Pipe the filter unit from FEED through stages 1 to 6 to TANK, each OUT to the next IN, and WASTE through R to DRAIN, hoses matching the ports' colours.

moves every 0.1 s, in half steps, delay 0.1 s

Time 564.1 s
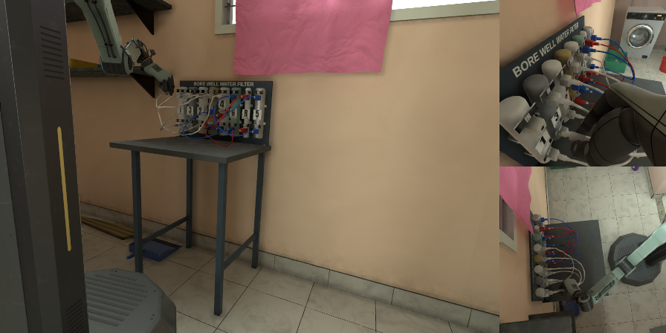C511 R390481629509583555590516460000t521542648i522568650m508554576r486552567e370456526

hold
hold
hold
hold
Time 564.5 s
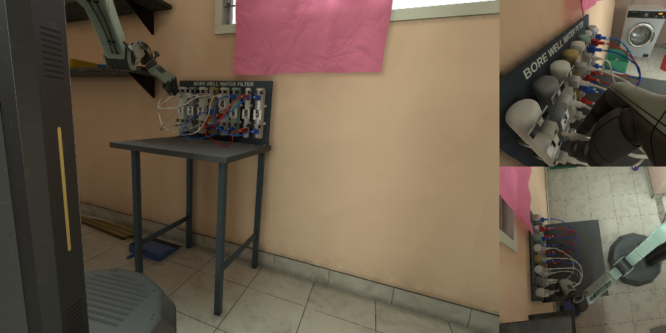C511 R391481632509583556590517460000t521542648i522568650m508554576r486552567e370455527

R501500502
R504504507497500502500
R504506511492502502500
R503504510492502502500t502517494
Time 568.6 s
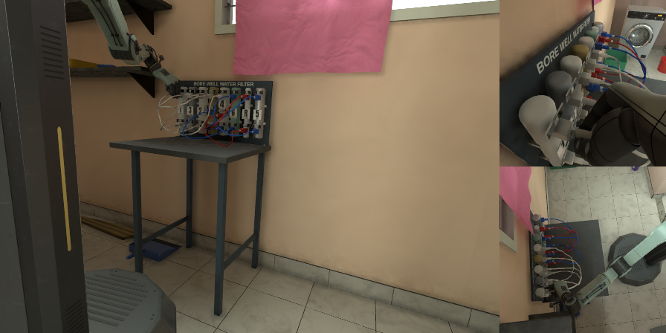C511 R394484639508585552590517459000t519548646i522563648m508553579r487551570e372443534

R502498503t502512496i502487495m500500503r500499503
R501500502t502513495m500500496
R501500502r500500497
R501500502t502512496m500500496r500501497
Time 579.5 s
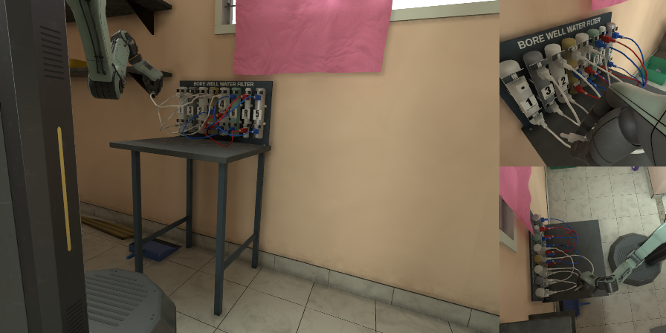C511 R380481602490582556598517492001t520541648i522568650m508554576r487552568e371480501

R520484574506546499500
R524494574503536498500
R529502574500526500500
R530510575497514502500
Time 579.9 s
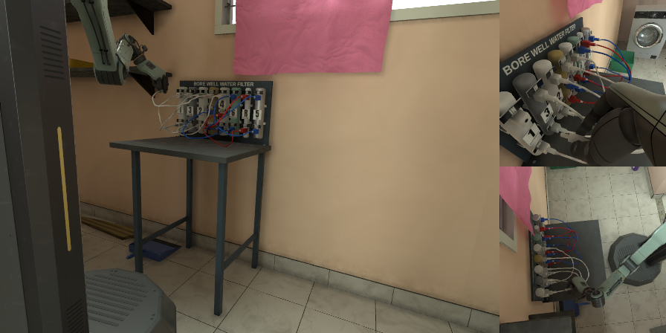C511 R386479618508581558592517464001t521541648i522568650m508554576r487552568e368466517

R528514569497506502500
R527510558497502502500
R519506542
R509502520
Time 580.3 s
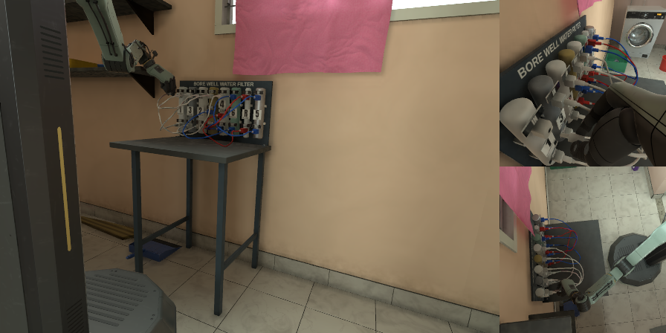C511 R391481631509583555590517460001t521541648i522568650m508554576r487552568e370455527

hold
hold
hold
hold
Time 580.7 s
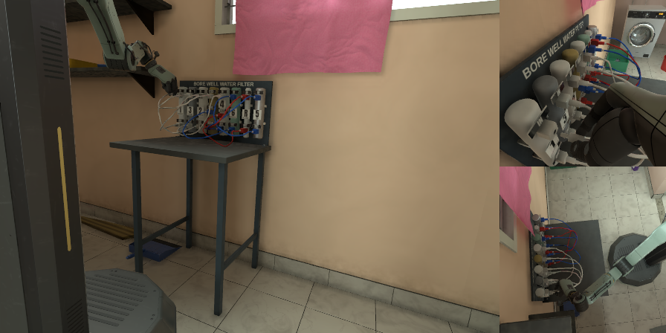C511 R391481632509583556590517461001t521541648i522568650m508554576r487552568e370455527

R501500506497502502500
R503500510495504503500
R505500509497504502500
R504502507
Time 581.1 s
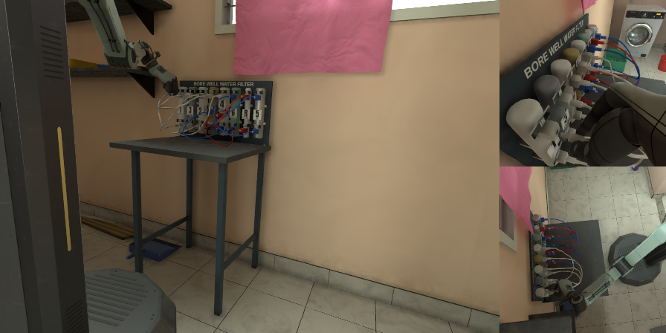C511 R392481633509584554589517458001t521541648i522568650m508554576r487552568e371451530

R504500507
R504498507t502519494
R503498510
R503500510
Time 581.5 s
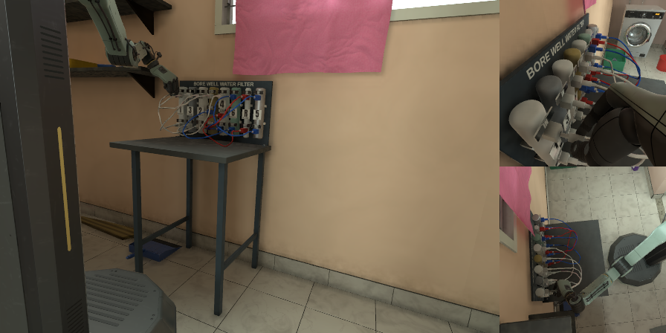C511 R393481635509584553589517458001t520541648i522568650m508554576r487552568e371449531

hold
hold
hold
R501500502t503521492i504478491
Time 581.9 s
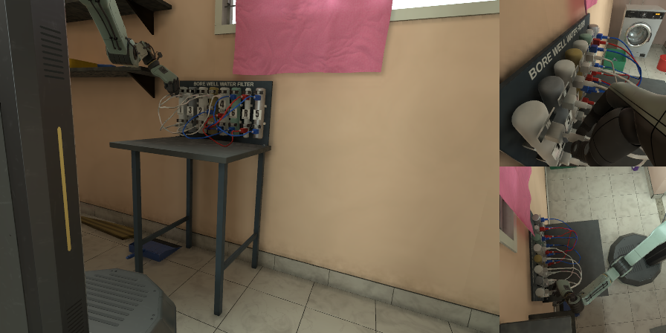C511 R393481635509584553589517458000t520541648i522568650m508554576r487552568e371448531

R502500503t503524491i504476490
R501500506
R502500508t504524491i505475489
R503500510
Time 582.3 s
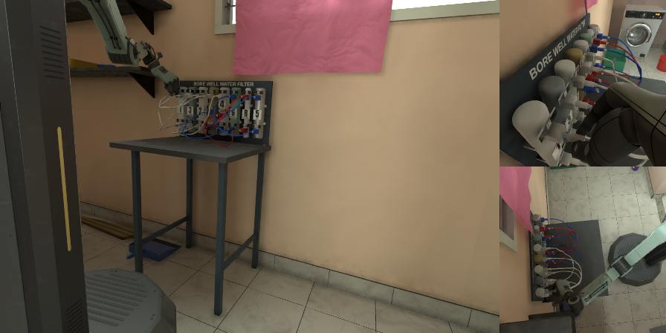C511 R393481636509584553589517458000t519542648i522568650m508554576r487552568e371448532

R503498512
R503498512
hold
R503500512
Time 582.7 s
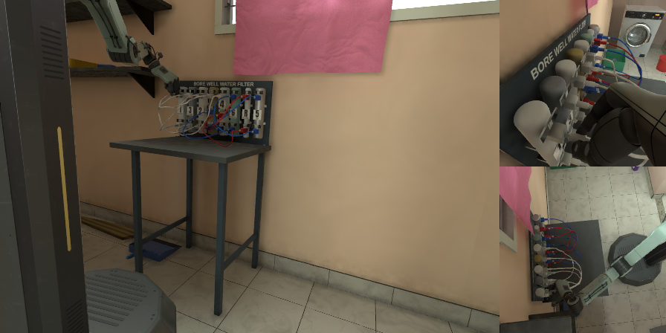C511 R393481636509584553589517458000t519543648i521569650m508554576r487552568e371447533

hold
R502500508
hold
hold
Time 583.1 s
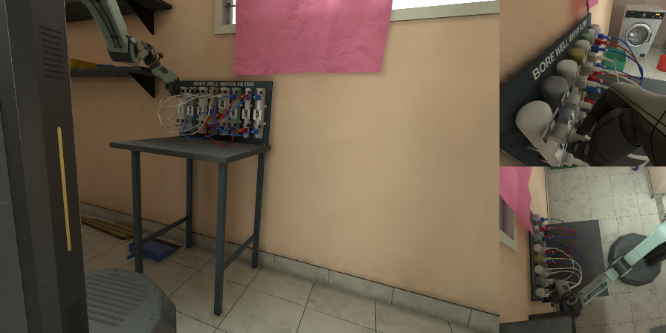C511 R394481637509584553589517458000t520542648i522569650m508554576r487552568e371446533

R500498504t503518494i503481493
Rt501506498i501493498
R499500503t500499500i500501500
R498500501
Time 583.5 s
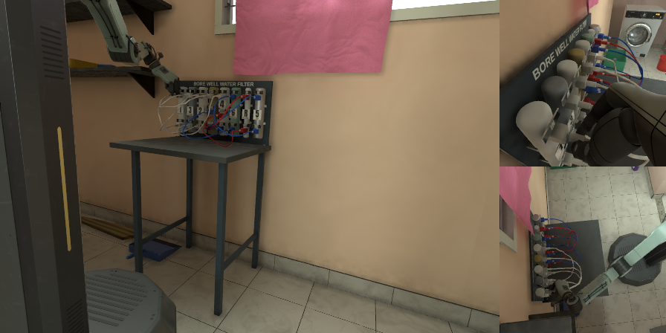C511 R394481637509584553589517458001t519541648i521570651m508554576r487552568e371446533

Rt500499500
R499498498i500500499
R497498490502498499500t501497500i500502499
R495498484t500496500i499503500
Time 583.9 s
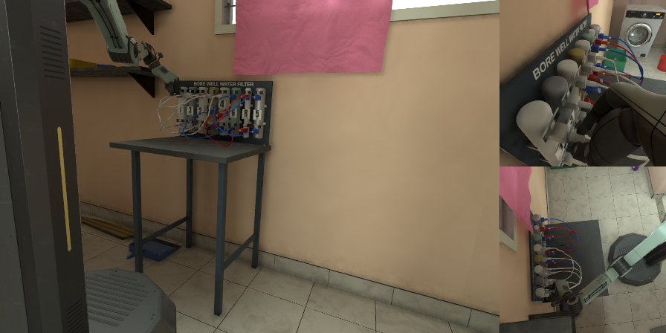C511 R393481636509584554589517459004t519540648i521572650m508554576r487552568e371448532

R493500481503498498500i499503500
R493500481503496498500t500499500i500503500m500499503r500498503
Rm500497505r500499506
Ri500501500m500499509r500499506
